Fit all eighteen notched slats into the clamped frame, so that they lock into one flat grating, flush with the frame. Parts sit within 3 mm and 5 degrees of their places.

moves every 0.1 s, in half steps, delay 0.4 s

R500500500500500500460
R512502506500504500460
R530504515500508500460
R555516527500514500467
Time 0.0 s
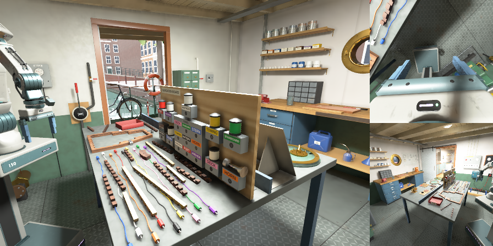C515 R348562442501600499481500402110e280465484

R575532536500522500500
R587550542500530500500
R591564546500536500500
R589572546500538500500
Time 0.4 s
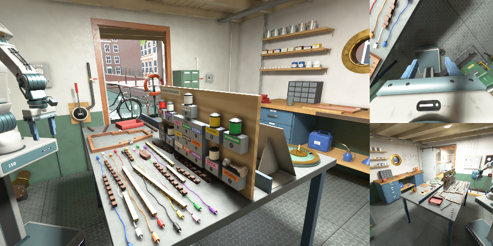C515 R352563444501600499478500403055e282466484

R587576544500538500500
R587578540500538498500
R587578542500540498500
R589572544500538498500
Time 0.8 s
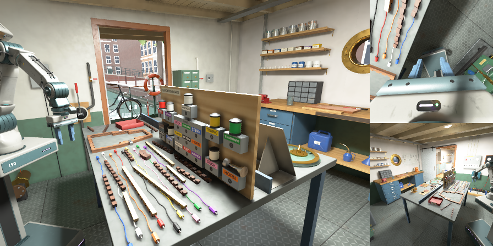C515 R370574453500600499457500410045e297472485

R591564544500534498500
R585548540500530498500
R575530536500524498500
R553518525500516500500
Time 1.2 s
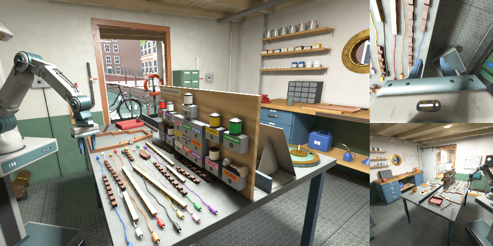C515 R388590462500600500433500425045e315483489

R530516515
R510516504
R502512500500500498500
R500506498
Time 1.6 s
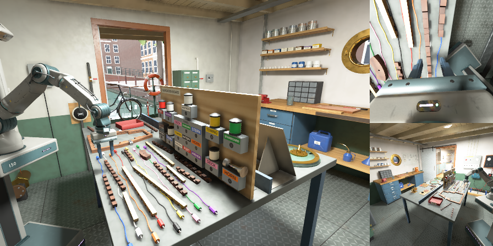C515 R404599471501600500420500440045e329497493

hold
hold
hold
R510510480500500500487
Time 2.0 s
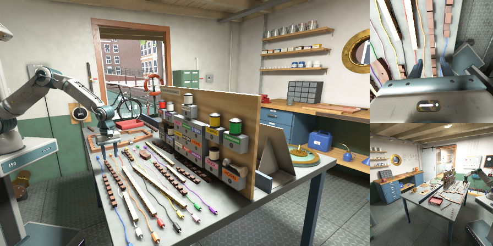C515 R407602472501600500419500441045e332501494

R521524461
R527546447
R527560451
R517560468
R506548486
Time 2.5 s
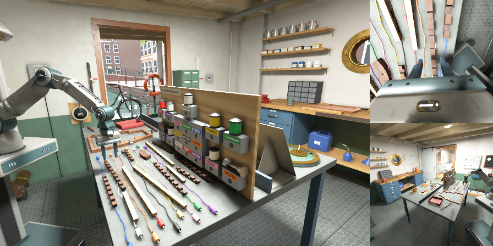C515 R408602471501600500419501441037e333502493

R500532498
R500520502
hold
R500502500
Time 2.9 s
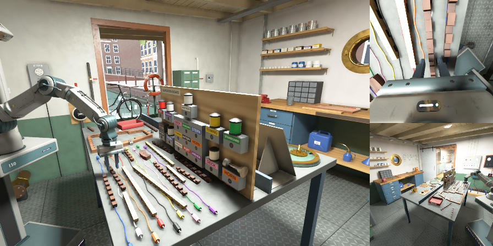C515 R412612462500600500419500441032e339513487

hold
R500500500500500500468
hold
hold
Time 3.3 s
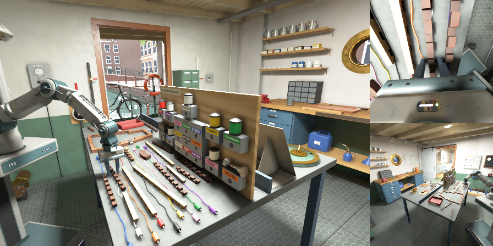C515 R413618461501600500419500441032e340516487

hold
hold
hold
R500476500
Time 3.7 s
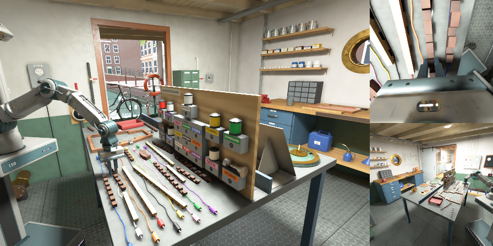C515 R413618461501600500419500441015e340516487

R498450504
R487426524
R471422549500502500500
R454442581
R441470603
R435492614500502502500
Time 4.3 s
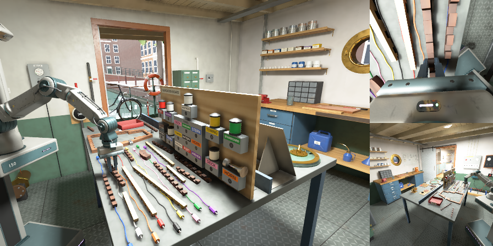C515 R413611462501600500419500441015e339513487

R435498616
R435500616500502502500
R435500616e454466567
R435500616500502500500
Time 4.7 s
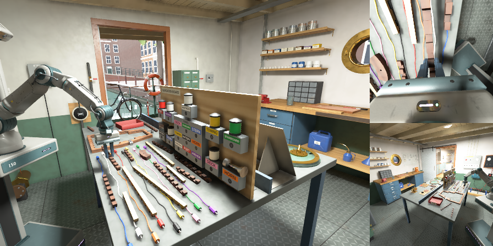C515 R402602479501600500418501442015e330499496

R435500616500502500500
R435500614
R435500614500502502500
R435500614
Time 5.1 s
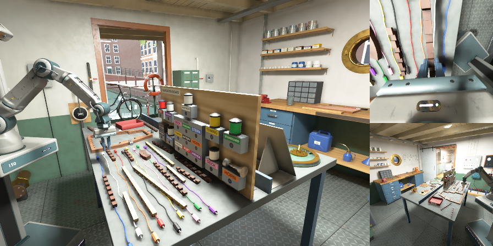C515 R389602503501600500418500443015e321490509

R435500614500502500500
R437500614500502500500
R435500616500502500500
R435500616500502500500
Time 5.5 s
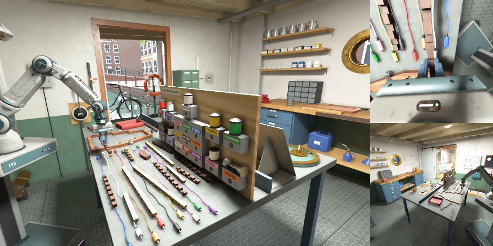C515 R375602527500600499417500445015e311485521

R435500614
R437500612500502500500
R441504611
R450520591
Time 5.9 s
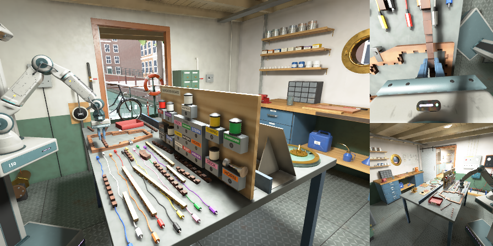C515 R362602551501600499416500446015e301484531

R462536565
R481540534
R494536512
R500526500
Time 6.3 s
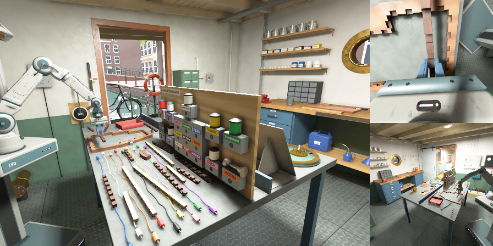C515 R350602572501600499415500447015e292485541

R500514498
R500506498
hold
hold
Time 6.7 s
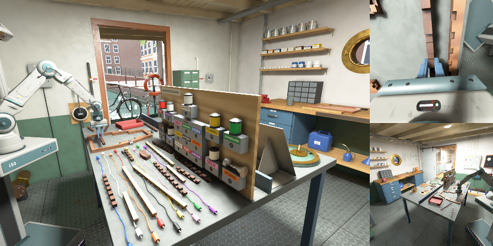C515 R345611581500600499415500447015e292489548

R500500500
hold
hold
R502500500
R504502502
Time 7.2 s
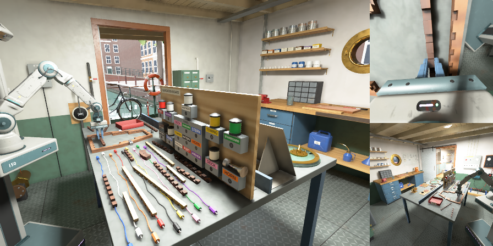C515 R345612581500600500415500447015e293490548

R504502506
R504502506
R504504504
R502508502
R500510502
R500510500
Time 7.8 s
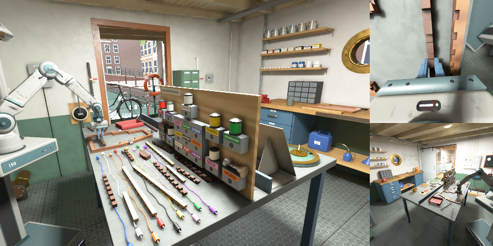C515 R345613581500600499415500447015e293491549

R500512500
R500512498
R500512500
R500512500
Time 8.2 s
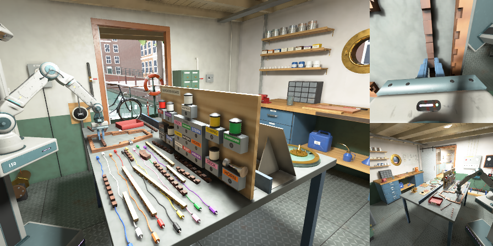C515 R346614582500600499415500447015e294492550

R500512500
R500510500
R500510500
R500500500
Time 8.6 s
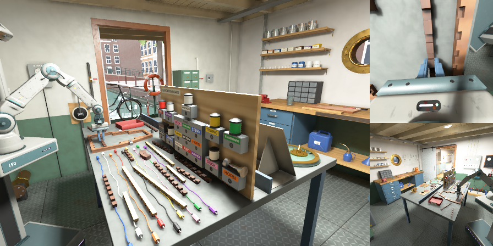C515 R346617582501600499415500447015e295494551

hold
hold
R500500500500500500500
hold
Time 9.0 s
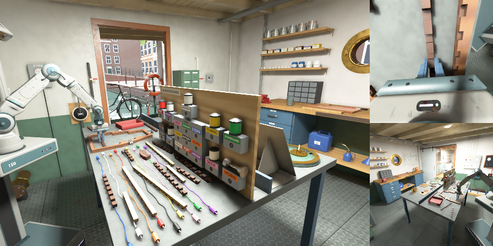C515 R346618582501600500415501447015e296494551

hold
R500500500500500500510
R500500500500500500508
hold
hold
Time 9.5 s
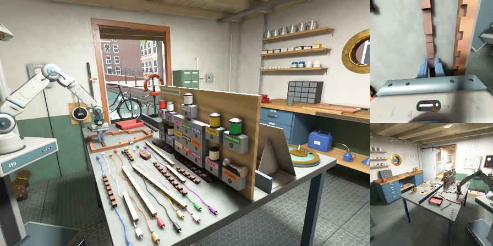C515 R346618582500600500415500447015e295494551

R500486498
R500464498
R508436492
R518414482
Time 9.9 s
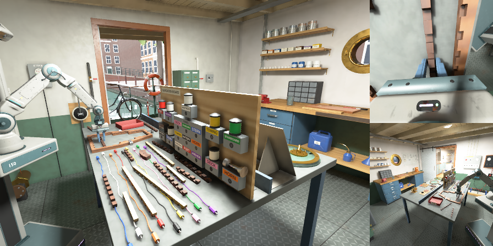C515 R346618582500600500415500447023e295494551

R543414461500500500522
R566432436
R584460418
R592480412
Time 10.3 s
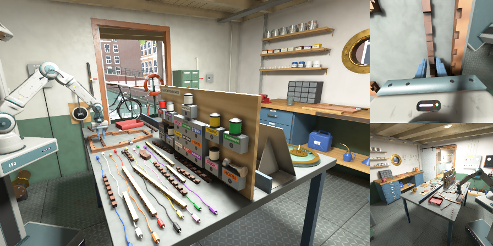C515 R346611582500600500415500447023e293491548

R594494410
R594498408
R594500408
R594500408
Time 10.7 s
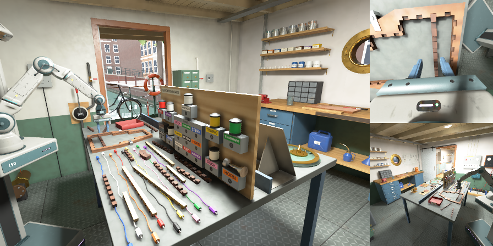C515 R359597570500600500415500447045e296485539

R594500410
R594500408
R594500410
R592500410
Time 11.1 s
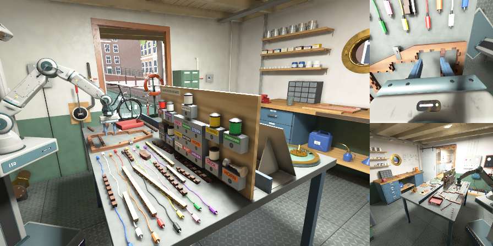C515 R378596551500600500415500447045e308489532

R586500418
R574500430
R553504449
R529510471
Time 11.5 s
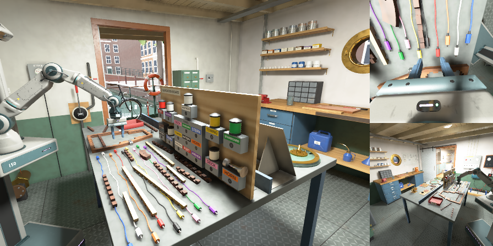C515 R395596535500600499415500447045e321496524

R512514488
R504514498
R500510500
hold
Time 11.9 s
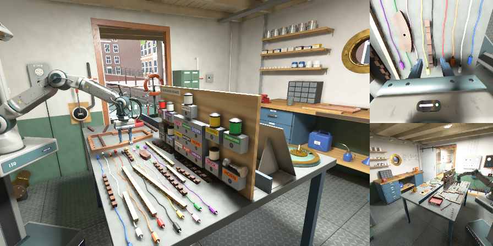C515 R413596518500600499415500447045e331506516

hold
R500500500502500500500
hold
hold
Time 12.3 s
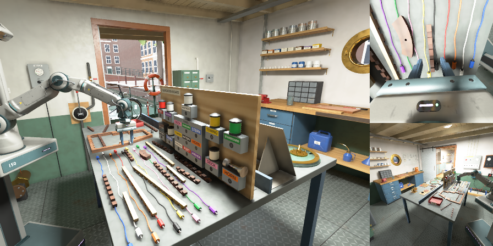C515 R415599517500600499415500447045e333508516

R500520500500500500487
R500544500
R500566498500502500500
R500572498
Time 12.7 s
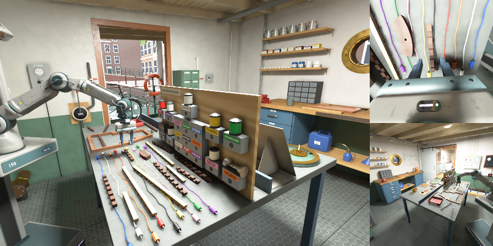C515 R415599517500600500415500447045e333508515

R500560500
R500544502
R500526502
R500518500
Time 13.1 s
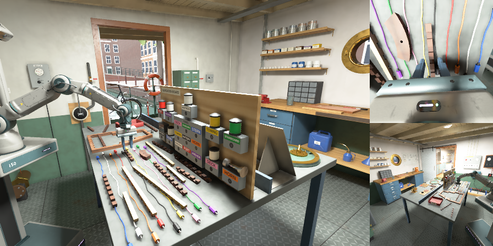C515 R415609517500600500415500447032e335511516

hold
hold
R500500500500500500468
hold
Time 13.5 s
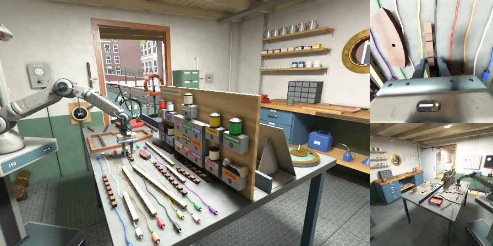C515 R415617517500600500415500448032e337516516

hold
hold
hold
hold
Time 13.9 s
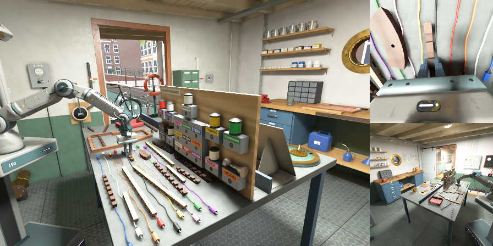C515 R415618517500600500415500448015e338517516

R500496500
R500482500e498484508
R500464500e498466508
R500452500e500454504
R498454498e500454500
R500464498e500460500
R500480500e502478500
Re502494498
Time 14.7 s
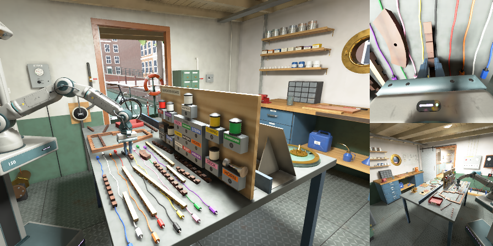C515 R415615517500600500415500448015e337514517

hold
hold
hold
R500476500
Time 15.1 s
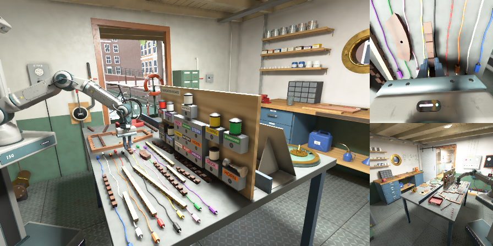C515 R415606517500600500415500448015e338506517

R496454504
R475440521500502500500
R451446543500504500500
R426466566498504500500
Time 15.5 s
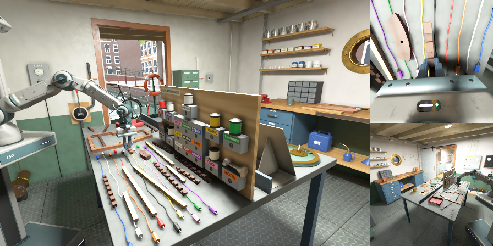C515 R415607517500600500415500448015e338506517

R412486580498506500500
R406498586500508502500
R406500586500508502500
R406500584500508500500
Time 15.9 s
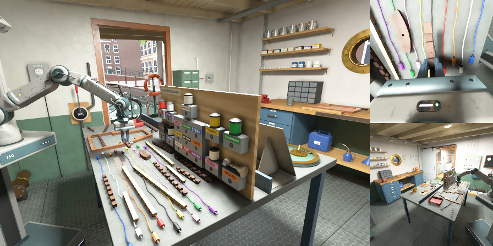C515 R410597521500600500414501449015e332497519

R404500584500508500500
R404498584500508500500
R406498584500508502500
R406500586500508502500
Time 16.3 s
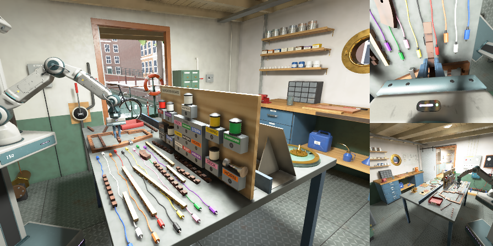C515 R392595538500600500412500453015e320487529

R408500586500508500500
R408500584500508500500
R410498582500508500500
R420500572500506500500
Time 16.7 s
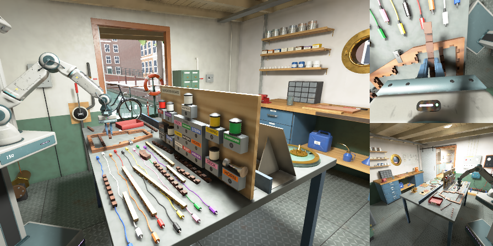C515 R372595555500600500409500458015e307480537

R432500560500504500500
R449500545500504502500
R465500531
R482500516
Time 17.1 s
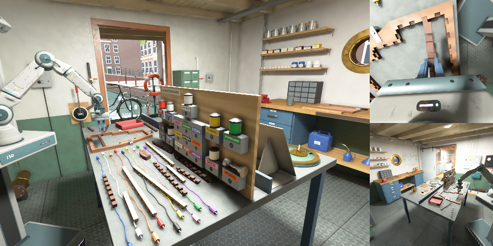C515 R355595570500600500407500463015e294477544

hold
R500498500
hold
hold
